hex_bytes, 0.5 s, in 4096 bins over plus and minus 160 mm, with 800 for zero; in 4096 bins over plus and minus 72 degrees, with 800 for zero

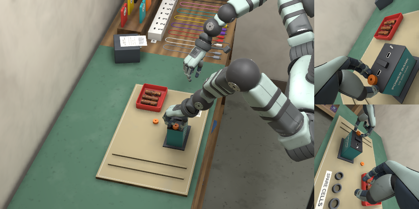R 163 1238 1557, 1 100 0, -75 0 -66, 13, tips 12 22 104, 13 57 106, 6 37 62, -8 34 55. L 91 1273 1326, 0 100 1, 86 1 -50, 27, tips 12 -20 104, 20 -59 105, 5 -59 106, -8 -34 55. Base. Camera 2236, 1 66 75, 100 -2 0

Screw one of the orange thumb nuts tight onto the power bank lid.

7FF7FB800800800800D998008008008008008008008008008008008007FC7FB7F9800800800C568097CE8008008348008008417F4800800800800800800
